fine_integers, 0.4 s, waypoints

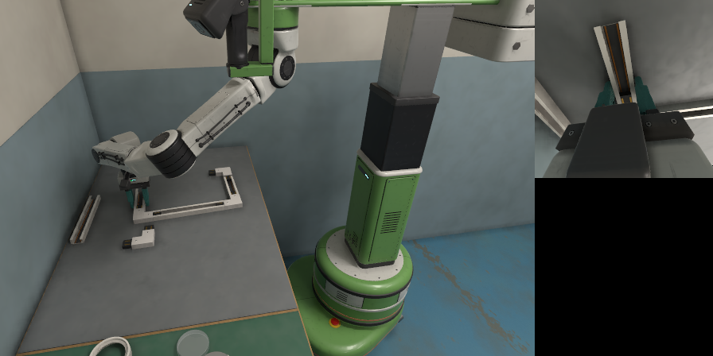R 780 -88 15, 0 0 -100, -100 -9 0, 39. Base. Camera 517 957 718, -16 -84 -52, -98 18 0
77970,-8787,1465,-23137,21237,0,3858,0,0,0

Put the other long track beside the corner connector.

77984,-8790,2067,-23135,21242,9,4550,-4,-1,-1
